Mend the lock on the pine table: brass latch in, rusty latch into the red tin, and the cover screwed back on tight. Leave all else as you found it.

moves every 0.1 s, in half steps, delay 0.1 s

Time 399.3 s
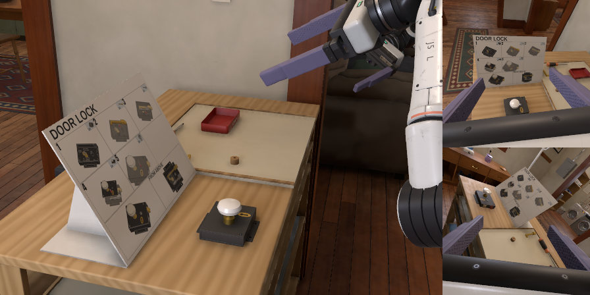C525 R574591577416529454446450567128e700599597 L524554459428550548539471588128e567579379

R463500551540522514500
R463490554541522516500
R465480552545520517500
R466468548548518520500e493486510
R469458542549516524500e496484510
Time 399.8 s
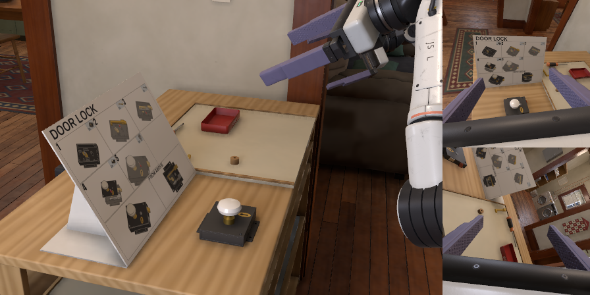C525 R564587591405527484469418547128e697597598 L524554459428550548539472588128e567579379

R476446535552512527500e496486507
R479434524555510530500e496488507
R482426513558508530500e493488507
R487414501564506533500e493488507
R497402492572504535500e496486507
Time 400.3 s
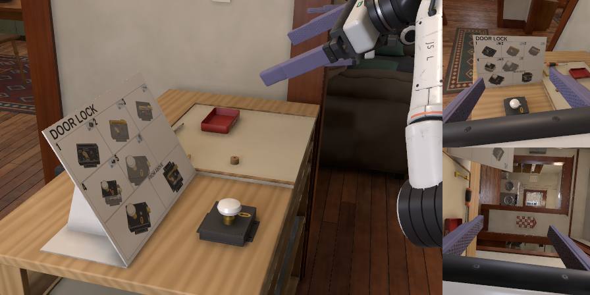C525 R558568596400501500499400496128e696593601 L524554459428550548539471588128e567579379

R507398482579504537500e499486507
R513398465582502537500e497486506
R517406446583500536500e497488506
R523418432586500536500e497486506
R527434417588498534500
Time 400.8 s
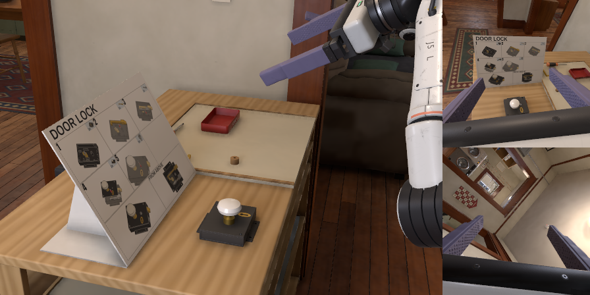C525 R562541584406469489529438427128e695588603 L524554459428550548539471588128e567579379

R530452405588496531500
R531472401589496530500
R531494398590494528500e500486506
R531514401589492527500
R527536408589494524500
